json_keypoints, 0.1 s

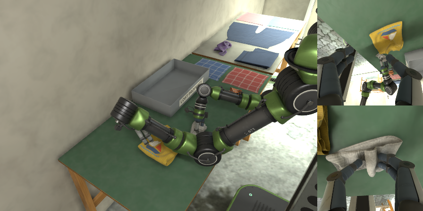R 502 25 30, 2 -11 -99, 23 -97 11, 36, tips 0 -27 146, 12 26 147, -12 26 147. L 563 404 266, -20 -31 -93, 83 -56 1, 75, tips 0 46 145, 12 -46 147, -12 -45 146. Base. Camera 53 947 1004, 49 -61 -62, -80 -59 -4
{"right": {"points": [499.3, 37.7, 149.5, 495.7, 51.5, 27.2, 508.3, -2.4, 33.4], "thumb": [0.0, -26.7, 145.7], "index": [11.5, 26.2, 146.5], "middle": [-11.5, 25.9, 146.6]}, "left": {"points": [586.8, 440.7, 377.3, 602.1, 377.5, 265.8, 523.5, 430.5, 265.3], "thumb": [0.0, 46.3, 145.3], "index": [11.5, -45.7, 146.8], "middle": [-11.5, -45.4, 146.5]}, "base": [0.0, 0.0, 0.000]}

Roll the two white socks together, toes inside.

{"right": {"points": [499.9, 37.2, 148.9, 497.2, 47.4, 26.9, 508.0, 1.1, 32.2], "thumb": [0.0, -21.7, 145.7], "index": [11.5, 21.2, 146.5], "middle": [-11.5, 21.0, 146.6]}, "left": {"points": [587.0, 440.5, 377.3, 602.3, 377.4, 265.8, 523.4, 430.6, 265.5], "thumb": [0.0, 46.6, 145.1], "index": [11.5, -45.4, 147.0], "middle": [-11.5, -45.7, 146.1]}, "base": [-0.2, -0.1, 0.000]}
